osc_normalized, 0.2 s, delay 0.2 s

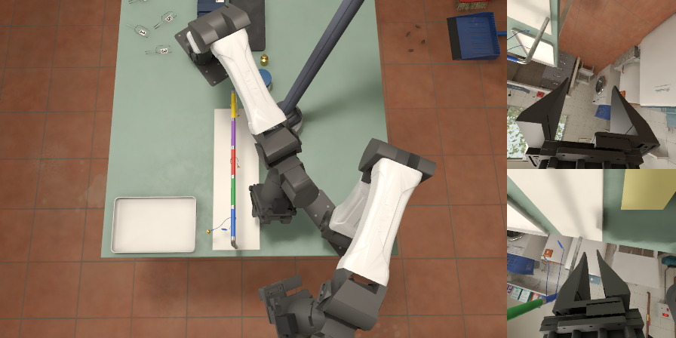R 202 164 73, 56 37 -74, -79 51 -35, 18. L 287 360 193, 57 -28 -77, 38 92 -6, 75. Camera 279 258 1014, -13 -19 -97, -81 58 0

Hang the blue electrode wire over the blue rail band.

[-0.029, 0.096, 0.292, 0.094, -0.010, 0.020, 0.51, 0.000, 0.000, 0.000, 0.000, 0.000, 0.000, -1.00]
